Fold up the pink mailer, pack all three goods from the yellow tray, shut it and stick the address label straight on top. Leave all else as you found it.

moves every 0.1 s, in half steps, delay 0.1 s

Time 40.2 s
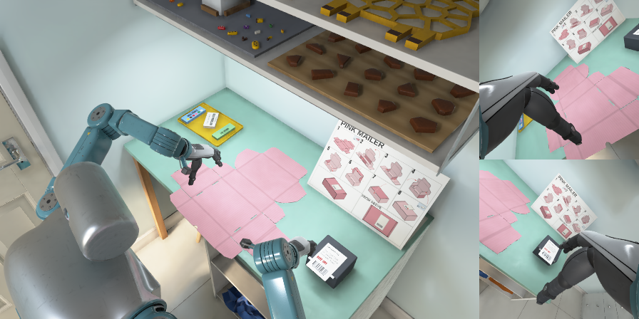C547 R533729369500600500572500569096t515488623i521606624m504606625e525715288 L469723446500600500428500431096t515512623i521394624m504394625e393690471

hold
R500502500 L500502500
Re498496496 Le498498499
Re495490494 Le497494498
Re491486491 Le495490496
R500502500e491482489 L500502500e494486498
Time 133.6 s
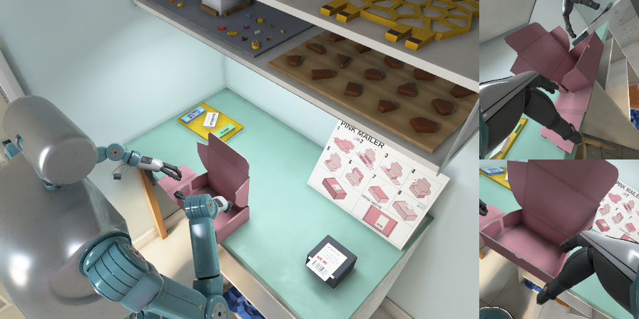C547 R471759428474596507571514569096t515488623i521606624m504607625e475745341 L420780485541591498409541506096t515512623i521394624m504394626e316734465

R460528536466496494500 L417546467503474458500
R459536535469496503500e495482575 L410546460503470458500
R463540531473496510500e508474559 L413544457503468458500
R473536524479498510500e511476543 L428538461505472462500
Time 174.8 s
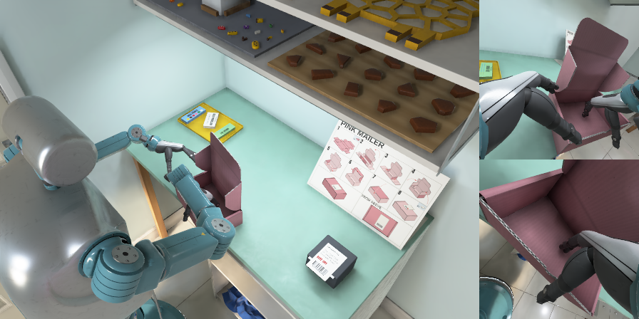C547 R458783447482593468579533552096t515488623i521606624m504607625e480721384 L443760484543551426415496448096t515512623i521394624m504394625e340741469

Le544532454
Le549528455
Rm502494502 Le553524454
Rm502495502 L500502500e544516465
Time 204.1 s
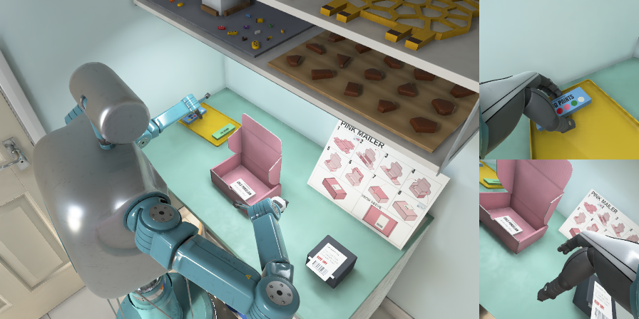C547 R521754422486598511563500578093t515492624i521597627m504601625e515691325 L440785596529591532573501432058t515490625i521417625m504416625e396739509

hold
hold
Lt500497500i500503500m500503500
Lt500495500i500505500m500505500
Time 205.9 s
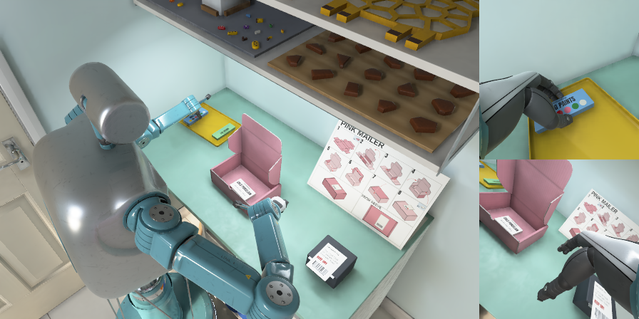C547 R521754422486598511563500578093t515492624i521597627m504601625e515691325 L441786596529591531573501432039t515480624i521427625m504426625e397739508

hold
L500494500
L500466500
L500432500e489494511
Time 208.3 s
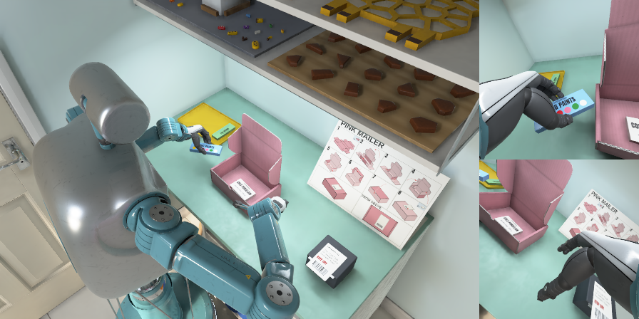C547 R521753422487598511563500578093t515492624i521597627m504601625e515691325 L463759510540591490476501403039t515480624i522427625m504426625e372751489

L554504420498554499500
L557502423498554499500
L563504428498554499500
L573508435500548500500
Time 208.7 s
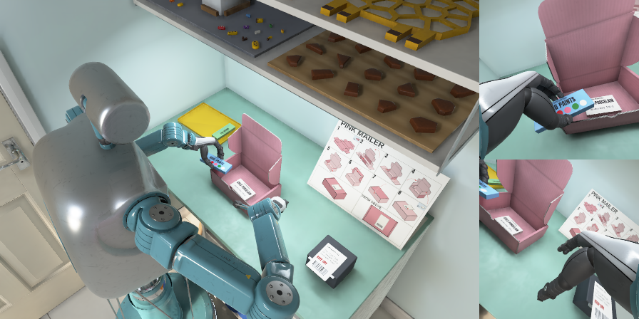C547 R521754422486598511563500578093t515492624i521597627m504601625e515691325 L474760491533591475440500420039t515480624i522427625m504426625e378750492

L587516456500532500500
L593526478498516499500t504468490i498522494
L576548493498506499500
L550568501
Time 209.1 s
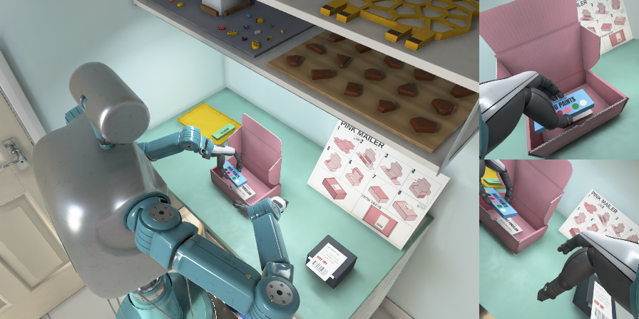C547 R521754422487598511563500578093t515492624i521597627m504601625e515691325 L491764481526591467422500438039t515480624i521427625m504426625e393749492

L522568504
L508558503
L500550503
L500542503e493502500
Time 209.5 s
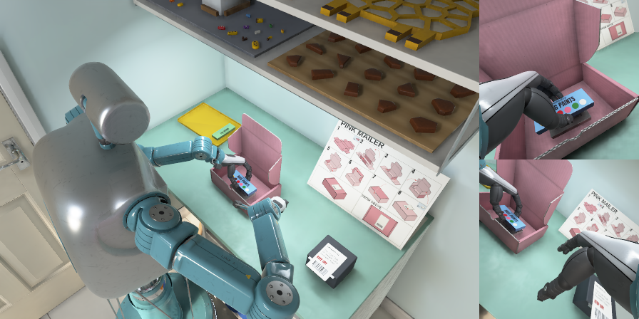C547 R521754422487598511563500578093t515492624i521597627m504601625e515691325 L498777481526591467421500439039t516480624i520427625m504427625e395750489

L499524502500500500500
hold
L500502500
hold
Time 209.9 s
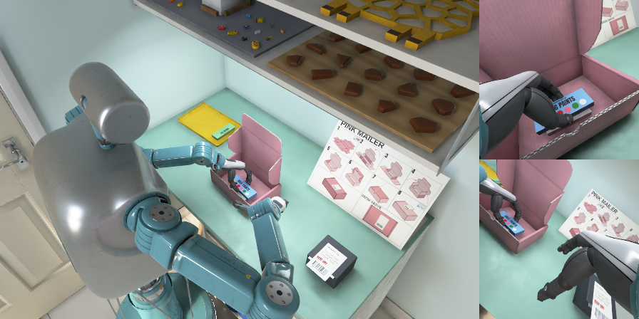C547 R521754422487598511563500578093t515492624i521597627m504601625e515691325 L498782481526591467421500439039t516480624i520427625m504427625e394750489

Lt501475494i500517496m501508498
Lt500491498i500506499m500503499
Lt500501500i500499500m500499500
Lt500501500
Lt500501500i500498500m500498500
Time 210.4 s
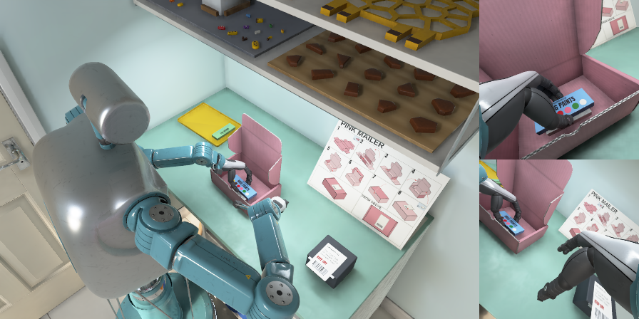C547 R521754422487598511563500578093t515492624i521597627m504601625e515691325 L498782481526591467421500438042t516483624i520426625m504426625e394750489

Lt500501500i500498500m500497500
Lt500505500i500494500m500493501
Lt500505500m500492501
Lt499503500i501497500m500491501
Lm500498500
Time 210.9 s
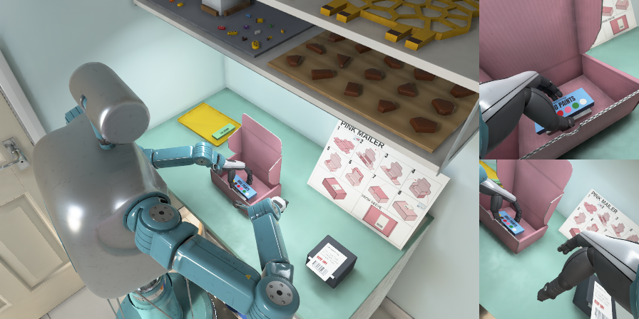C547 R521754422486598511563500578093t515492624i521597627m504601625e515691325 L498783481526591467421500438053t516487624i520420625m504419625e394750489

L500494500t499499500m500501500
L500466500m500503500
L497436500
L480420500
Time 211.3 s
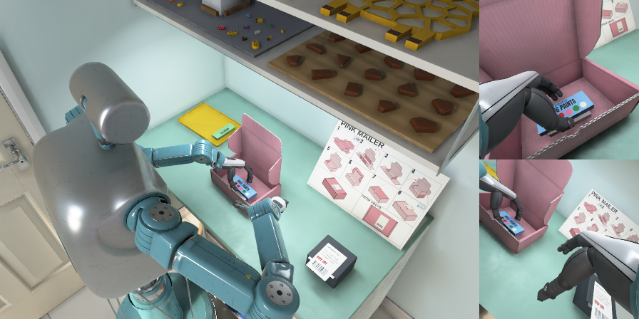C547 R521754422486598511563500578093t515492624i521597627m504601625e515691325 L498778481526591467421500438053t515487624i521420625m504419625e394750489

L459422501t500502500i500498500m500498500
L432442506500496500500m500498500
L414464517500488500500
L414480540499474502500
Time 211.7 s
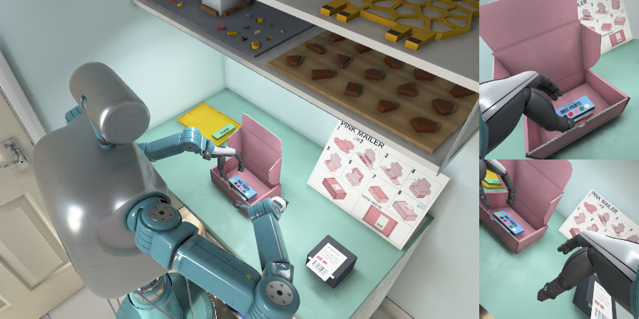C547 R521754422486598511563500578093t515492624i521597627m504601625e515691325 L487764482527591468423501436055t515488624i521418625m504418625e390749492

L425488561499458502500
L438492571499450502500e450502492
L444496573500446500500e462502491
L449498577502446501500
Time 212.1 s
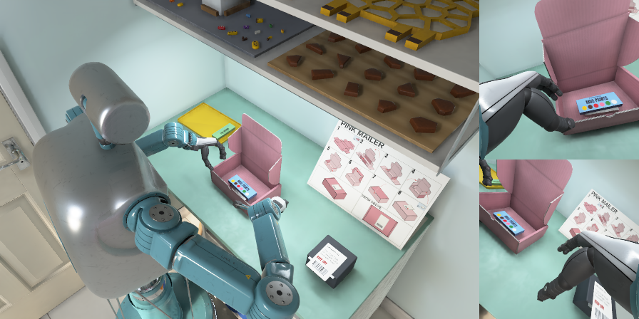C547 R521754422486598511563500578093t515492624i521597627m504601625e515691325 L472760495536590476445500416056t515489624i521418625m504418625e377750491

L456498580502446501500
L467496583500446500500
L477500586499446502500
L492500590500446503500
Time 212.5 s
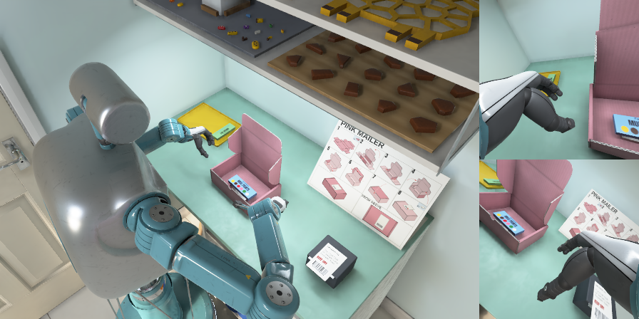C547 R521754422486598511563500578093t515492624i521597627m504601625e515691325 L464760513542590492482500402056t515489624i521418625m504418625e374751489

L504500594502446501500
L517500596502446501500e569494515
L526502598502448501500e580486521
L532502600502450501500e584480522
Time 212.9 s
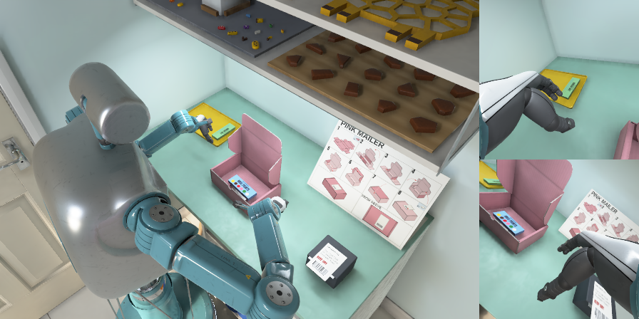C547 R521753422487598511563500578093t515492624i521597627m504601625e515691325 L465760533541591508521499402056t515489624i521418625m504418625e385751490

L533502598501450498500e589472523
L536502598501450498500e590462527
L535502595502452501500
L529502583502458501500
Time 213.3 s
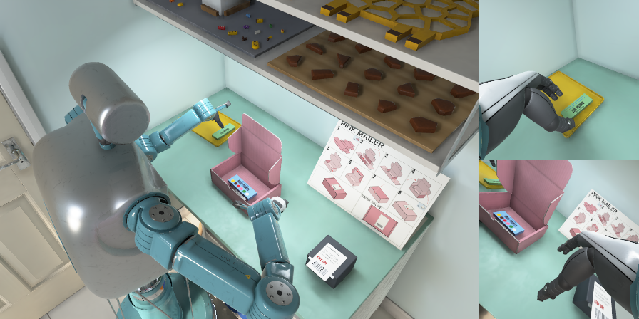C547 R521754422487598511563500578093t515492624i521597627m504601625e515691325 L472760555536591522555499416056t515489624i521418625m504418625e404745495

L522502563503466500500
L512500534501482498500
L504500511
hold
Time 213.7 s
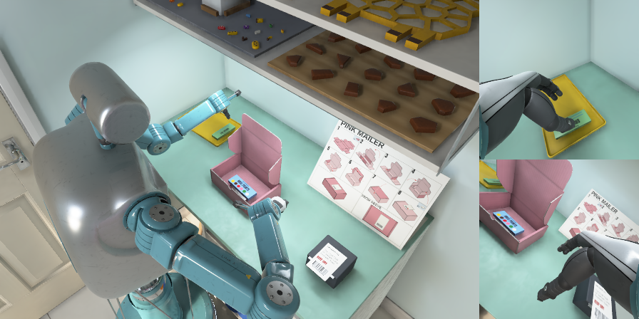C547 R521754422487598511563500578093t515492624i521597627m504601625e515691325 L476760566530591529570499429056t515489624i521418625m504418625e417736499

L500500500502500501500
hold
L502506501
L502528501
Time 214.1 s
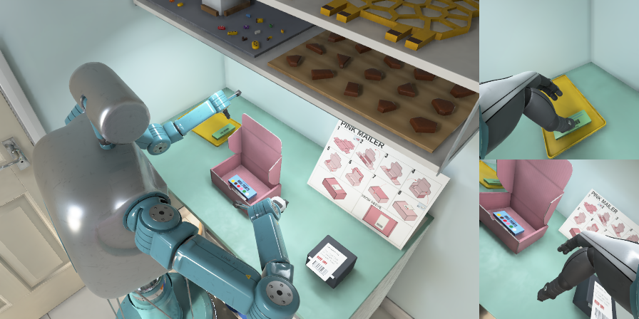C547 R521754422486598511563500578093t515492624i521597627m504601625e515691325 L476760566530591530570500429056t515489624i521418625m504418625e417736499

L499554502
L499574502
L499580502
L499570502
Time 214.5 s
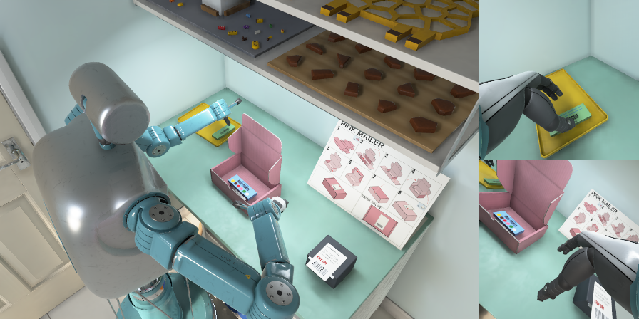C547 R521754422487598511563500578093t515492624i521597627m504601625e515691325 L476773567530591530570500429056t515489624i521418625m504418625e417738498

L497556500
L500544500
L500538500
L500524500
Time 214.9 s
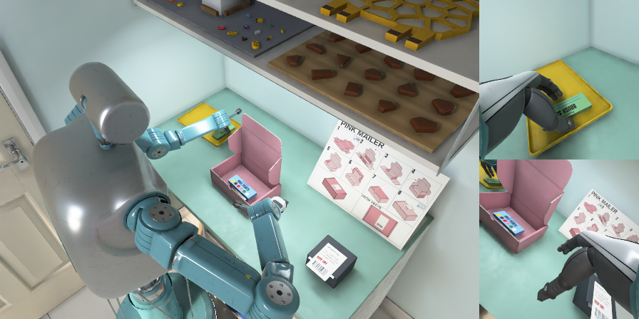C547 R521754422487598511563500578093t515492624i521597627m504601625e515691325 L476784567530591530570500429056t515489624i521418625m504418625e417738496

hold
hold
Lt500497500i500503500m500503500
Lt500495500i500505500m500505500
Lt500495500i500505500
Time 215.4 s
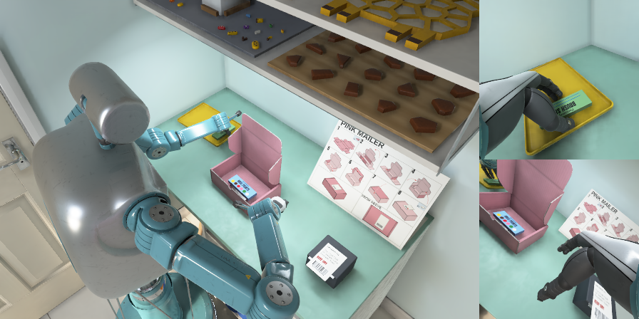C547 R521754422487598511563500578093t515492624i521597627m504601625e515691325 L475786567530591530570501429054t515488624i521419625m504418625e417738496

Lt500495500i500505500m500505500
Lt500496500i500505500m500505500
Lt500496500i500505500m500505500
Lt500496500i500505500m500505500
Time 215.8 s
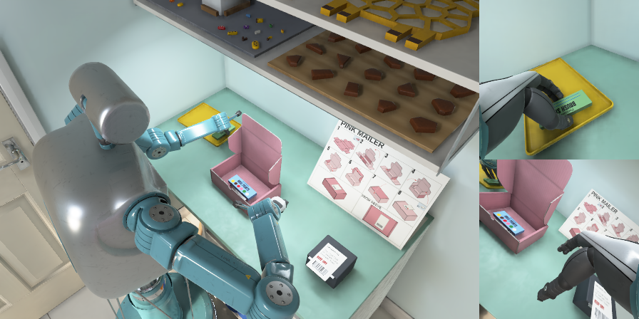C547 R521754422486598511563500578093t515492624i521597627m504601625e515691325 L475786567530591530570501429042t515482624i521426625m504424625e417738496

Lt500496500i500505500m500505500
Lt500501500i501500500m500505500
Li500499500m500505500
Lt500493499i500505499m500501500
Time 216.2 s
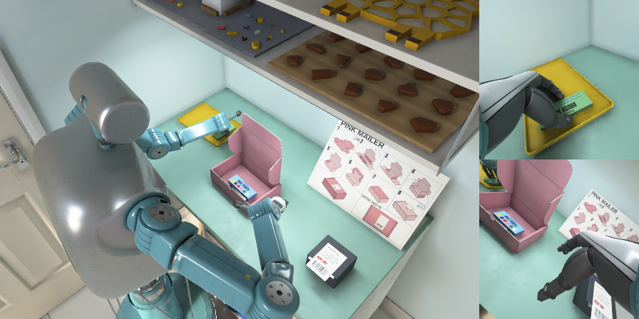C547 R521754422487598511563500578093t515492624i521597627m504601625e515691325 L475786567530591530570500429038t515481625i521428626m504428625e417738496

Lt501479495i499513497m500504498
Lt503468490i499520494m500507497
Lt503467490i499521494m500509497
Lt503468490m500510497
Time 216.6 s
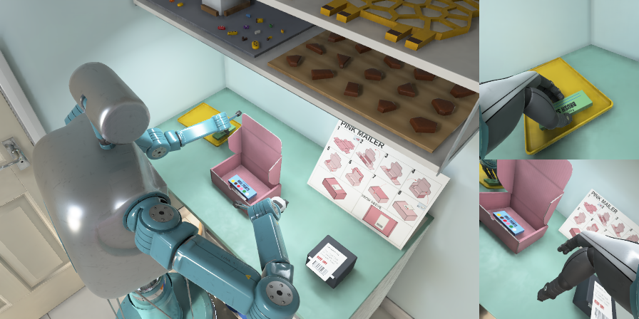C547 R521754422486598511563500578093t515492624i521597627m504601625e515691325 L476786567530591530570500429034t515478624i521430625m504429625e417738496

Li499522493m500511497
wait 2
L499466502
L499428502e487496520
L498402499500502500500t502473492i500515496e483492532
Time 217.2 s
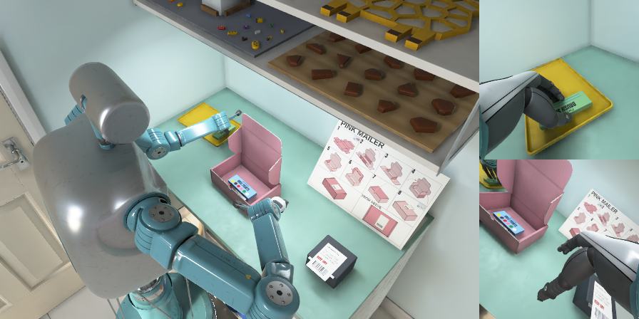C547 R521754422486598511563500578093t515492624i521597627m504601625e515691325 L476784567530591530570500429031t515476624i520433624m504428626e417739496

L496398489500506500500t503472490i500516495m501512495e483494525
L488412460500520500500t503470490i500517495m501513495
L477434432500534500500
L470466411500544500500t503471490
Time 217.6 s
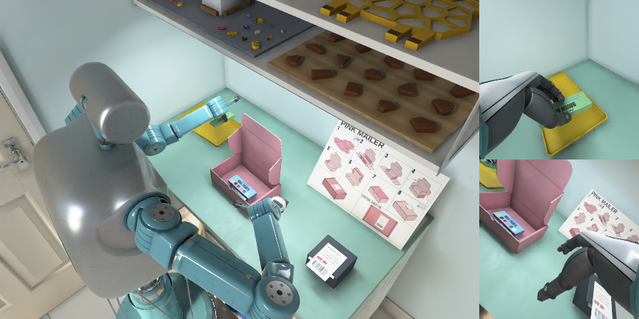C547 R521754422486598511563500578093t515492624i521597627m504601625e515691325 L474764563532590528565500424031t515476624i521433625m504428626e411739500

L464488402499550502500
L465500398499552502500
L467500396500552500500
L471500397500554500500
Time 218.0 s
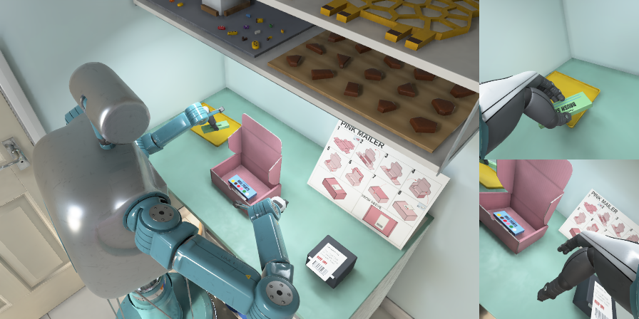C547 R521754422486598511563500578093t515492624i521597627m504601625e515691325 L468759542540591515535500406031t515476624i521433625m504428626e394748495

L477502396499554502500
L490502399499556502500
L503502404500556500500
L518504408500556500500
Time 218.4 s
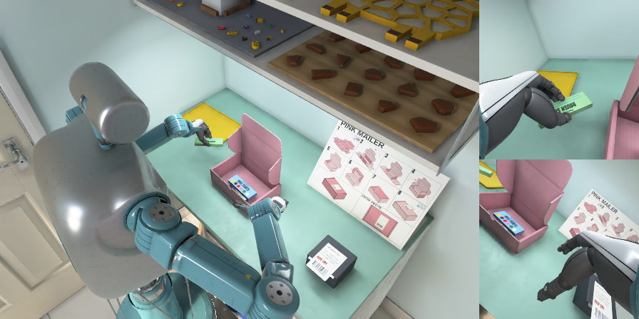C547 R521754422486598511563500578093t515492624i521597627m504601625e515691325 L463759520542591499496501400031t515476624i521433625m504427626e377751490

L530504412498558499500e487494513
L542502416497558500500e504492521
L552502419497556500500e523492520
L558502421500556500500e537494518
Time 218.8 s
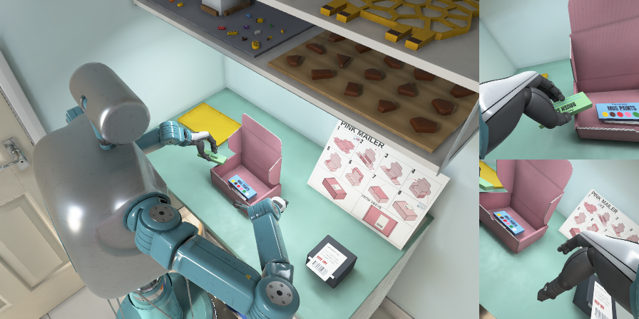C547 R521754422487598511563500578093t515492624i521597627m504601625e515691325 L469760500538591482456500410031t515476624i521433625m504427626e374750492

L563504425500554500500e548496517
L579510440498544499500e565496510
L593520458498530499500
L590534478498516499500
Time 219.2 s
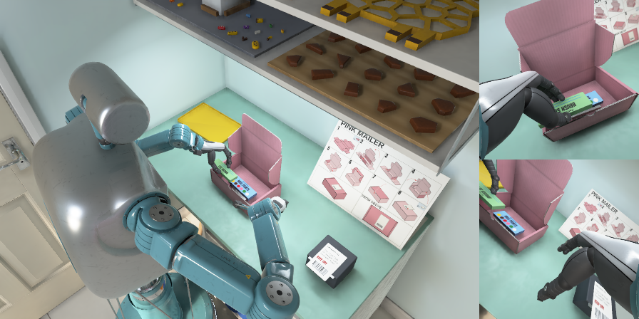C547 R521754422487598511563500578093t515492624i521597627m504601625e515691325 L482761484528591469426500433031t515476624i521433625m504427626e385749495

L576546493
L546552500
L518552503
L505548504m500515494
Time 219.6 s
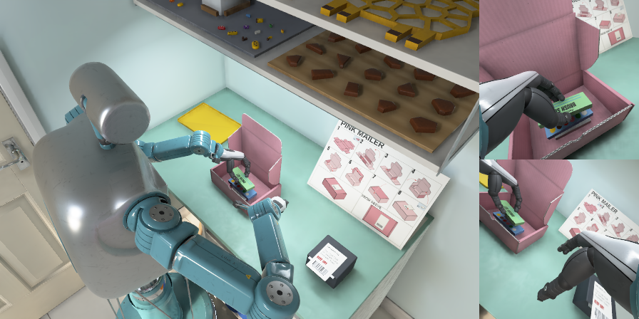C547 R521754422487598511563500578093t515492624i521597627m504601625e515691325 L498770481526591466421500439031t515476624i521433625m504427626e396748492

L502542501t503474492i500515495m500514495
L500526500t503481495i500511497m500511496
hold
Lt503477493i499513496m500512495
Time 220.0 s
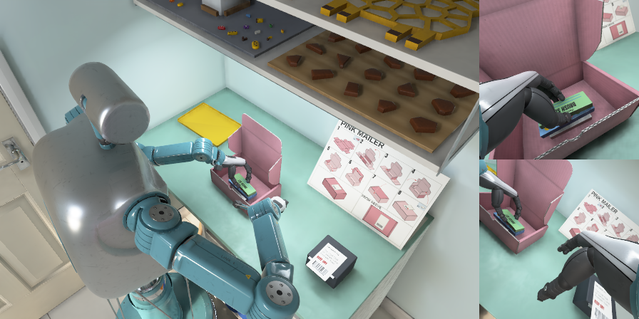C547 R521753422487598511563500578093t515492624i521597627m504601625e515691325 L498778481527590467421500438031t515476624i521433625m504428626e394749491

Lt503474492i499515495m500513495
L500500500500500500500t504471490i499517494m500514494
hold
hold
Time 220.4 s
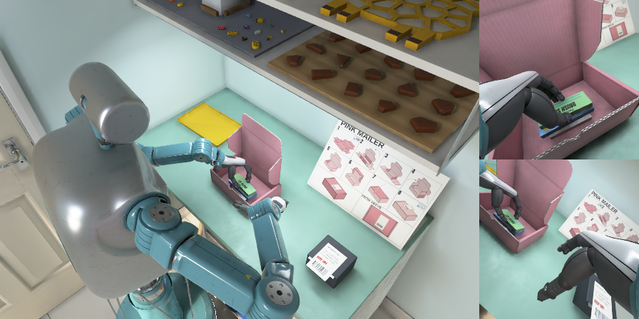C547 R521754422486598511563500578093t515492624i521597627m504601625e515691325 L498778481527590467421501438031t515476624i521433625m504428626e394750490

hold
Lt503475492i500515495m501512495
Lt501489498i500506499m500505499
Lt500501500i500499500m500499500
Lt500501500
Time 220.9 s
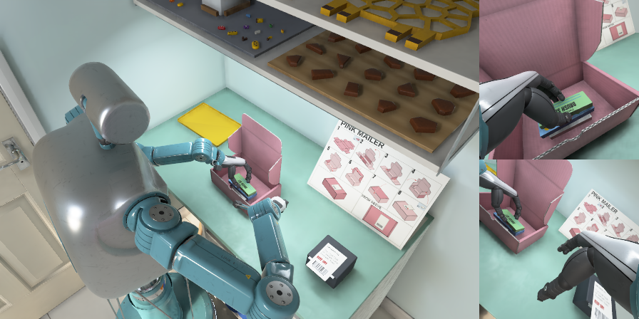C547 R521754422487598511563500578093t515492624i521597627m504601625e515691325 L498778481527590467421501438032t515477624i521433625m504427626e394750490

Lt500502500i500498500m500499500
Lt500502500i500497500m500498500
Lt500504499i500494500m500496499
Lt500508500i500487500m500492499
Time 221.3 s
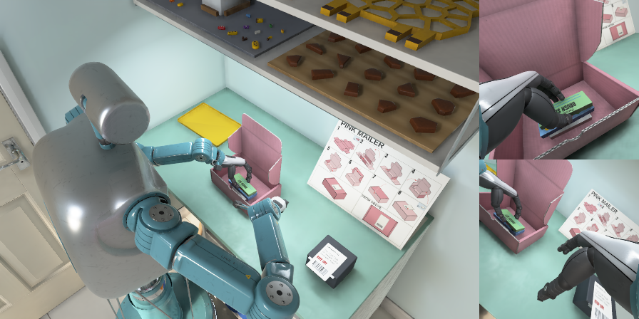C547 R521754422487598511563500578093t515492624i521597627m504601625e515691325 L498778481527590467421501438037t515479624i521431625m503424626e394749490

Lt500506500i500486500m500494499
Lm501498500
L500498500i500498500m501502500
L499480502i500502500
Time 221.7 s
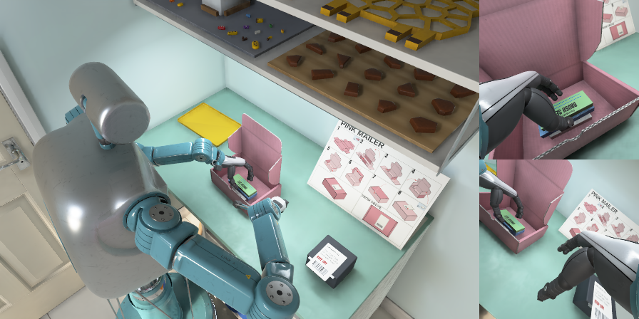C547 R521754422486598511563500578093t515492624i521597627m504601625e515691325 L498778481527590467421501438053t515486624i521417625m504419625e394750490

L496454505500500503500t500502500i500501500m500499500
L495432504499504502500t500508500i500494500m500493500
L496420499497510498500t500513500i500488500m500487500
L496412495495518496500t500517500i500484500m500483500
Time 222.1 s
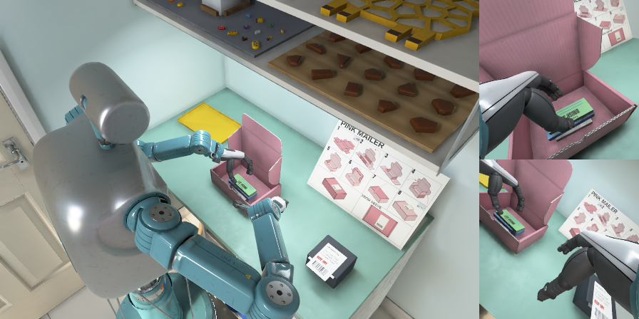C547 R521754422486598511563500578093t515492624i521597627m504601625e515691325 L497767481526590466420500440059t515490624i521415625m504416625e396748493

L497408490491524495500t501517500i500483500m500482500
L497418488491524495500t501515499i500487499m500485500
L497436490492520497500
L499462494t500504499
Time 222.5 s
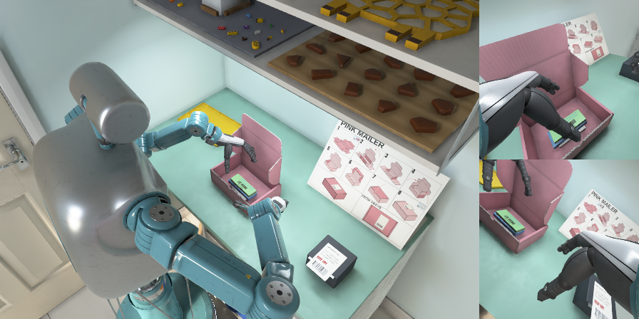C547 R521754422486598511563500578093t515492624i521597627m504601625e515691325 L497749479523587457412500453096t515510624i521396625m504395626e400744499

L501486498498504499500m500499500
L500498500
hold
hold
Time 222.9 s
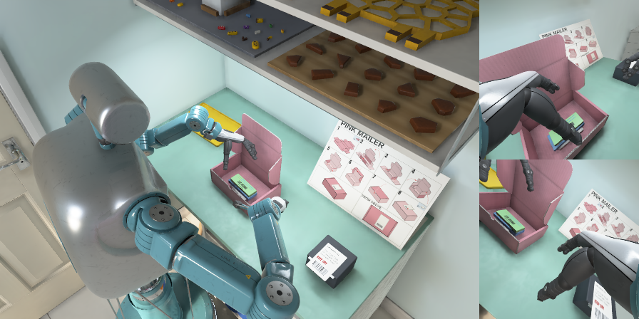C547 R521754422486598511563500578093t515492624i521597627m504601625e515691325 L496746479522587455410500456096t515513623i521396625m504393626e402742501

L500500500
Lt502498501i500496499
Lt527482503i501488495m500494499
Lt553452493i503478489m500483496
Lt557424473i505467477m500467488
Lt527410455i505471476m500463481
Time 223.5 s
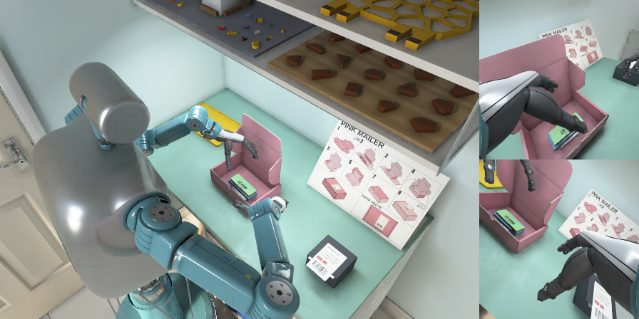C547 R521754422486598511563500578093t515492624i521597627m504601625e515691325 L496746479522587455410500456096t542496625i522385620m504387625e402742501

Lt493426457i503482483m500475485
Lt478456474
Lt483483492i500501500m500498498
Lt495501504i501503503m500513508
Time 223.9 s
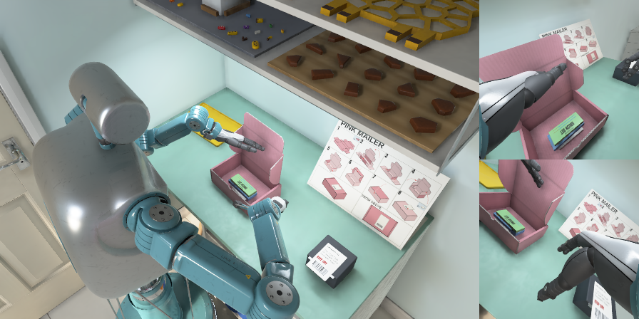C547 R521754422486598511563500578093t515492624i521597627m504601625e515691325 L496746479522587455410500456033t566403577i527359600m504352608e402742501

Lt492509512i502515512m500568517
Lt485516516i503518513m501603484
Lt476517513i502520512m501589451
Lt480513507i501515507m501543441
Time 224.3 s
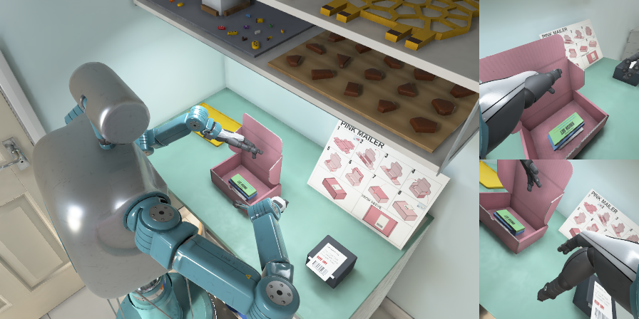C547 R521754422486598511563500578093t515492624i521597627m504601625e515691325 L496746479522587455410500456000t553407588i528375614m504417624e402742501

Lt487508504i500508503
Lt495503501i500505501
Lt499503500i500499498m500499496
Lt500501499i501496498
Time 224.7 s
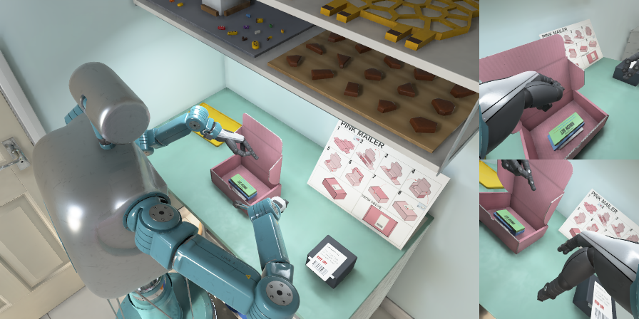C547 R521754422486598511563500578093t515492624i521597627m504601625e515691325 L496746479522587455410500456000t533420595i528394624m505460566e402742501

Re495516496 Lt500501500i501495497
Re489532494 Lt500501500
Re488534493 Li500496497
Re488532496 Li500496497
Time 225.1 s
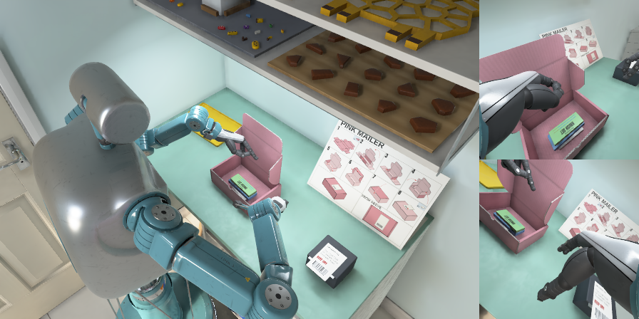C547 R521754422486598511563500578093t515492624i521597627m504601625e514694325 L496746479522587455410500456000t533422595i528394624m505459564e402742501

Re488534496 Li500496497
Re487536497 Li501496497
Re484540498 Li501496497
Re482542501 Li501496497
